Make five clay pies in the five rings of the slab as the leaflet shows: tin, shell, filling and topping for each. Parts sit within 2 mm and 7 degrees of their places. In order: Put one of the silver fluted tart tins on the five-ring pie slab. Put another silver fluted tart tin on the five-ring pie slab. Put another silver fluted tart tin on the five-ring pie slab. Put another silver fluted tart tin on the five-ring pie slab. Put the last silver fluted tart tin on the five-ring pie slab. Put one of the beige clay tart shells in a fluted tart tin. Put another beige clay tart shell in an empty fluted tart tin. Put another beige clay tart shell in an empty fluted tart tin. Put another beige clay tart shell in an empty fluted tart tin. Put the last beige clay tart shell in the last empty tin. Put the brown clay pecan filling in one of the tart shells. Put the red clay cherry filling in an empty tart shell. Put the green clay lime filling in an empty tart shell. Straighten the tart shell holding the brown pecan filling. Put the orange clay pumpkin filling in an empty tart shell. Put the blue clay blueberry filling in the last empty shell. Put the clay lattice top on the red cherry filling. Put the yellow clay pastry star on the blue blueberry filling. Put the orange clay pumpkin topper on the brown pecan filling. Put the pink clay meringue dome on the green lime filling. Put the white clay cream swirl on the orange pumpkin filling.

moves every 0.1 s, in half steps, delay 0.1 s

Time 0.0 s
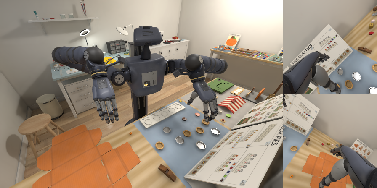C535 R466584342500600500538500407096t515488623i521606624m504606625r487607622l472604602e391547411 L562597350500600500462500593096t515512623i521394624m504394625r487393622l472396602e615572419

hold
B500500502
B500500507
B500500515
B500500523
L503500501 B500500530
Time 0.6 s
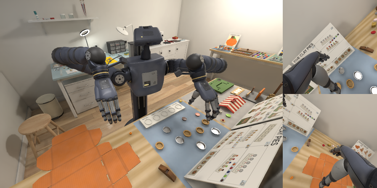C535 R469584341500600500541500409096t515488623i521606624m504606625r487607622l472604602e393547409 L565597352500600500459500591096t515512623i521394624m504394625r487393622l472396602e616572421

R503500501 B500500537
R503500501 B500500544
L503500501 B500500550
B500500556
R502498499 B500500561
